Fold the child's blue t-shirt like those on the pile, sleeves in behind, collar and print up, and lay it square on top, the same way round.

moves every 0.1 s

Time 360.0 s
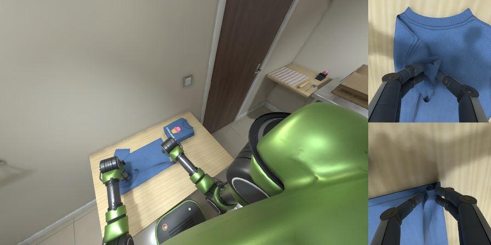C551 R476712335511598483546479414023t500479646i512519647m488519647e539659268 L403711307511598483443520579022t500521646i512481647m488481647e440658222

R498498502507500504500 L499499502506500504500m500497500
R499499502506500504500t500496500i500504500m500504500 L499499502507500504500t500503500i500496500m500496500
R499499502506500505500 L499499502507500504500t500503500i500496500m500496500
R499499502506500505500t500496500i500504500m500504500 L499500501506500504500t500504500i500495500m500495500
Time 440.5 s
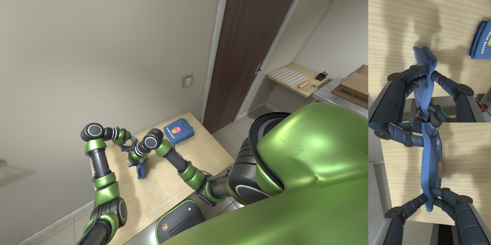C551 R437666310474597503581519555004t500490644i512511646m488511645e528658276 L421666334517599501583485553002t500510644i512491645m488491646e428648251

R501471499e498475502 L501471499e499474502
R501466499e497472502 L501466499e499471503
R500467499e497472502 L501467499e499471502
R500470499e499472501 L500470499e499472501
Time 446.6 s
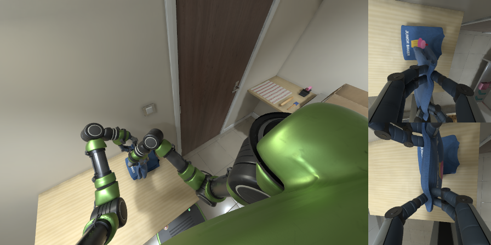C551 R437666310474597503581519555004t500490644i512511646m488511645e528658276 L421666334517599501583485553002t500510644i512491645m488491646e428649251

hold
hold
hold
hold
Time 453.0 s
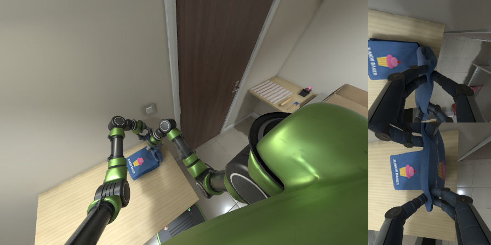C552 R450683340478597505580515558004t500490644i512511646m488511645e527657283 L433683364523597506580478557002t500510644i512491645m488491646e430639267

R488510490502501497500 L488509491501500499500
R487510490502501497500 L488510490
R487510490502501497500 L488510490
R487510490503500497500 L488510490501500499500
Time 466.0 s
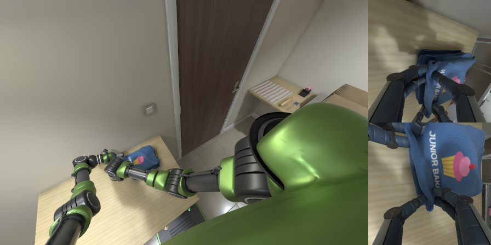C551 R408716312520592533580465548008t500488644i512513646m488513646e494646280 L389716334545586523569450552007t500512644i512488646m488488646e405638255

R499499498498499504500t500490502i500508501m500507501 L499499498497500504500t500509501i500491501m500492500
R498500498498499504500 L499498498497500504500t500506501i500495500m500495500
R498500498498499504500i500504500m500504500 L499499498497501504500t500505500i500495500m500495500
R498500498498500503500t500498500i500503500m500504500 L499499497497501505500t500503500i500496500
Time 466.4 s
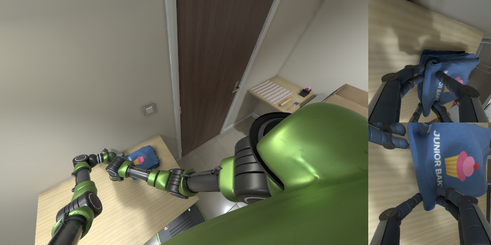C551 R407716312516594531581470550025t500478646i512520647m488520647e495646280 L388716333541589520571455554023t500521646i512481647m488481647e406639254

R499499498498500503500t500497500i500504500m500504500 L499499497t500504500i500495500m500496500
R499499498498499503500m500504500 L499499497498500504500m500496500
R499499498498499503500t500496500i500505500m500505500 L499499497497500504500t500505500i500495500m500495500
R498499498498499504500i500503500m500503500 L499499497497500505500i500497500
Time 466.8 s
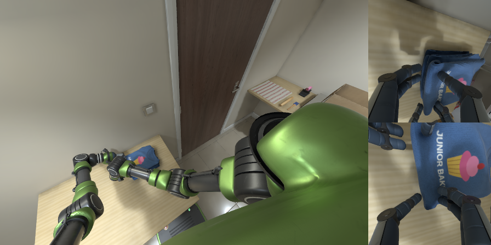C551 R406716311513595529582473551032t500475646i512524647m488524647e496647280 L387716332537591517574460555032t500525646i512476647m488476647e407640254

R498499498497499504500t500495500i500505500m500505500 L499499497497501505500t500505500i500495500m500495500
R499500498 L499499498498501504500
R500500498498500502500 L500499498498500503500
hold
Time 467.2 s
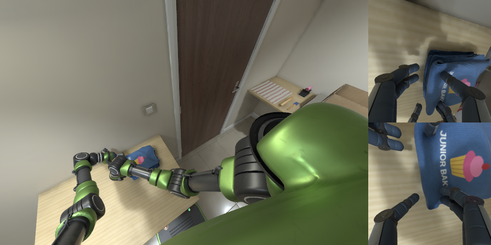C551 R405716310509596526582478552042t500470646i512529647m488529647e496647280 L386716332533593514576465555042t500530646i512471647m488471647e408641253

R501499499500500501500
hold
hold
hold
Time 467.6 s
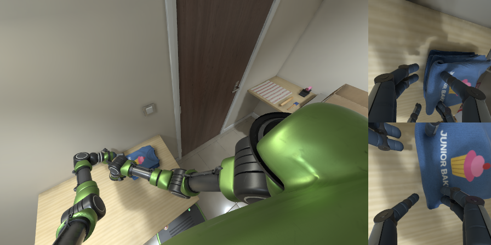C551 R405716310509596526583478552042t500470646i512529647m488529647e497647280 L386716332532594513576466556042t500530646i512471647m488471647e409641253

R501494499499500501500 L501493499
R501487498498499503500 L501487498
R501482498497499504500 L500482498
R502481498497499504500 L500480497
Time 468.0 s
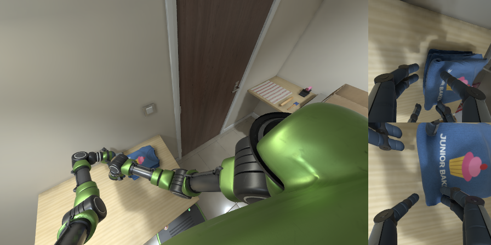C551 R405713310506597524583482553042t500470646i512529647m488529647e498648280 L386713331532594513576466556042t500530646i512471647m488471647e410642252

R502481498497499504500 L501480497
R502481499497499504500t500497500i500503500m500503500 L501481497t500504500i500497500m500497500
R502481498497499504500 L500481497
R502481498497500504500t500497500i500503500 L500481497i500497500m500497500
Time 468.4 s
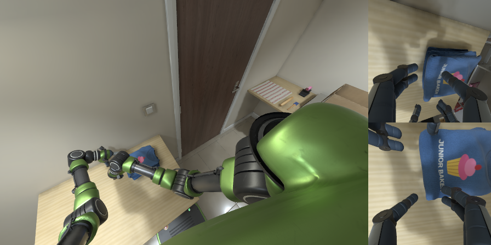C551 R405707309501598521583488555047t500468646i512531647m488531647e501649280 L385707331532594513576466556047t500533646i512469647m488469647e411644250

R508485498498500504500t500495500i500505500m500505500 L500485494t500504500i500495500m500495500
R516490497498501503500t500497500i500503500m500503500 L501490490i500496500m500496500
R525494497498502502500t500493500i500507500m500507500 L501494486500499500500t500506500i500493500m500493500
R530495496498502502500t500497500i500503500m500503500 L501495483500498501500t500503500i500497500m500496500
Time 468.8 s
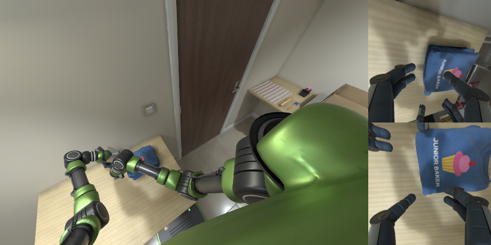C551 R410703308498598518584492554058t500462646i512537647m488537647e506652279 L385703327532594514575466556058t500538646i512463647m488463647e412645247

R534495496498503502500t500493500i500508500m500508500 L500495481t500507500i500493500m500493500
R537495496498503502500t500497500i500504500m500504500 L500494480500498501500t500504500i500496500m500496500
R539495495497503502500t500492500i500508500m500508500 L500494478499498501500t500508500i500492500m500493500
R542495495497503502500t500496500i500504500m500504500 L500494477499498501500t500504500i500496500m500496500
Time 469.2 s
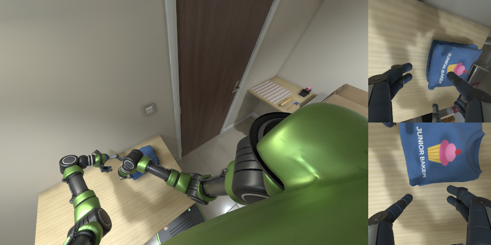C551 R421702307496599516586495551071t500456646i512543647m488543647e517656276 L384702321531594514574467558071t500545646i512456647m488457647e415649242

R544494495497503502500t500492500i500508500m500508500 L500494475499498501500t500507500i500492500m500492500
R546493494497503502500t500496500i500504500m500504500 L499493475500497501500t500504500i500496500m500496500
R547493494497504502500t500492500i500508500m500508500 L499493473500497501500t500508500i500492500m500492500
R548493494497504502500t500495499i500505499m500505499 L499493473500497501500t500505500i500496500m500495500
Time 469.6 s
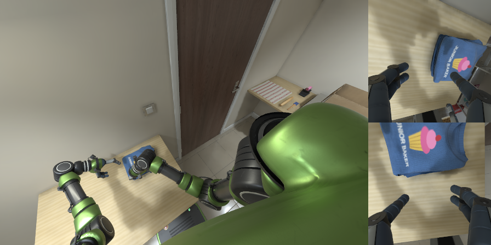C551 R436700305494599512588500548085t500448646i512551647m488551647e530659272 L383700312529595515573468560086t500552646i512449647m488449647e418652236

R548494494497504502500t500493499i500508499m500508499 L500493473499497501500t500507500i500493500m500492500
R548494495497504502500m500505500 L500493473m500495500
R547494494497503502500t500493500i500507500m500507500 L499493474499498501500t500507500i500492500m500493500
R546494494497503502500t500497500i500503500m500503500 L499494474500497501500
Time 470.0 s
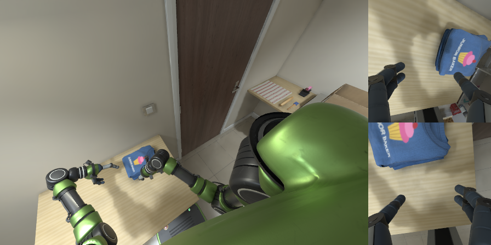C551 R451698304491599509590504544100t500441645i512558646m488558647e544659265 L383698304528595515572469563100t500559646i512442647m488442647e421654231

R545494494497503502500t500493500i500506500m500507500 L499494474500497501500t500507499i500493499m500493499
R544494495497504502500t500496500i500504500m500504500 L499494475
R542494495497504502500t500492500i500508500m500507500 L499493476499498501500t500507500i500494500m500493500
R540494495497503502500t500496500i500504500m500503500 L499494478499498501500t500504500i500496500m500496500
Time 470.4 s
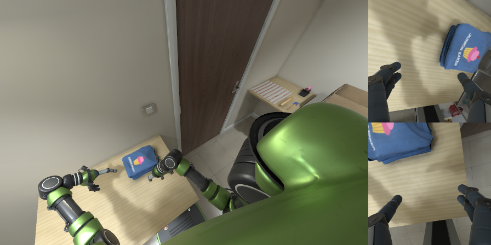C551 R465696302489599506591508540114t500434645i512565647m488565647e555657257 L382696296526595516570470565115t500567645i512435647m488434647e425656226

R537495495498503502500t500493500i500507500m500507500 L500495479499498501500t500506500i500494500m500494500
R534495495498502502500t500496500i500503500m500504500 L500495481500498501500
R530496496498502502500t500493500i500507500m500507500 L500495483t500507500i500493500m500494500
R526496496498502501500 L500496485500498500500m500496500
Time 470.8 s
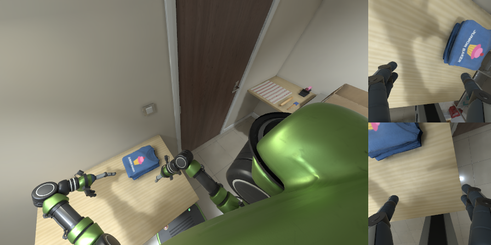C551 R476694301486599504592511538126t500426645i512573646m488572647e561655248 L381694290525595516569471566126t500574645i512427646m488427646e427657223

R517498497
R509499498 L500499494
L500499498
hold
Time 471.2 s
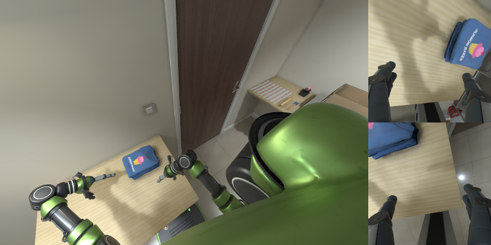C551 R479694301486599503592511537126t500425645i512574646m488574647e562654245 L381694288525595516568471567126t500576645i512426646m488426646e428657222

hold
hold
R501499499
hold
L500500499
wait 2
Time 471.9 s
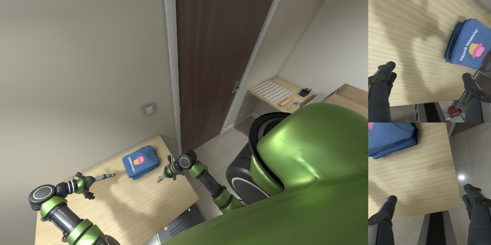C551 R479694301487599503592511537126t500425645i512574646m488574647e563654245 L381694288525595516568471567126t500576645i512426646m488426646e428657222

hold
hold
hold
hold
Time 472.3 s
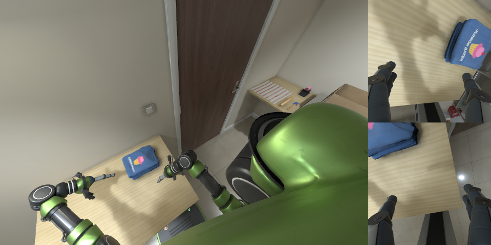C551 R479694301487599503592511537126t500425645i512574646m488574647e563654245 L381694288525595516568471567126t500576645i512426646m488426646e428657222

hold
hold
hold
hold
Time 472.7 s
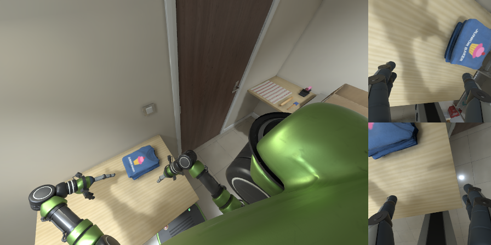C551 R479694301487599503592511537126t500425645i512574646m488574647e563654245 L381694288525595516568471567126t500576645i512426646m488426646e428657222

done
